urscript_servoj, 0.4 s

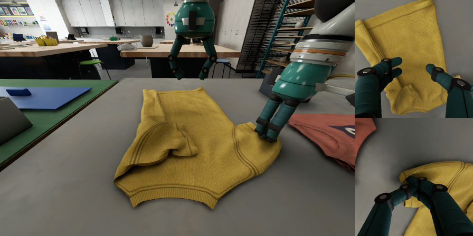R joints 71 69 -63 120 84 -79 -59, 389 -200 17, -8 11 -99, -56 82 14, 0, tips 0 -1 142, 12 -4 144, -12 -5 143. L joints 117 27 -95 70 -75 73 -37, 545 -39 109, 7 -1 -100, -22 -98 0, 45, tips 0 32 146, 12 -30 147, -12 -31 146. Torso joints 443. Base. Head 0 35. Camera 193 0 199, 82 0 -57, 0 -100 0
servoj([1.2316, 1.2078, -1.0922, 2.0873, 1.4633, -1.3816, -1.0381]) # right
rq_move(255) # right
set_thumb([0.000, -0.001, 0.142]) # right
set_index([0.012, -0.004, 0.144]) # right
set_middle([-0.012, -0.005, 0.143]) # right
servoj([2.0497, 0.4645, -1.6665, 1.2263, -1.3131, 1.2731, -0.6462]) # left
rq_move(164) # left
set_thumb([0.000, 0.032, 0.146]) # left
set_index([0.012, -0.030, 0.147]) # left
set_middle([-0.012, -0.031, 0.146]) # left
set_torso([0.443])
set_base([0.000, 0.000, 0.0000])
set_head([0.0007, 0.6106])

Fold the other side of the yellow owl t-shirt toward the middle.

servoj([1.2829, 1.2139, -1.1197, 2.1210, 1.4548, -1.4033, -0.9888]) # right
rq_move(192) # right
set_thumb([0.000, -0.026, 0.145]) # right
set_index([0.012, 0.025, 0.146]) # right
set_middle([-0.012, 0.020, 0.146]) # right
servoj([2.0564, 0.4681, -1.6649, 1.2314, -1.3132, 1.2756, -0.6428]) # left
set_torso([0.442])
